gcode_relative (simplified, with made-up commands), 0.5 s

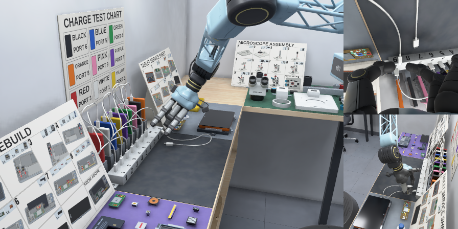R 744 -162 58, 50 8 -86, 21 95 21, 23, tips 0 -25 158, 30 125 157, 0 22 161, -30 124 157. Base. Camera 640 1054 574, 7 -93 -36, -100 -8 1

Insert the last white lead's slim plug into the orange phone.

G91 G1 X7.2 Y3.0 Z-20.8 A-1.9 B-7.0 C-0.3 S24.0
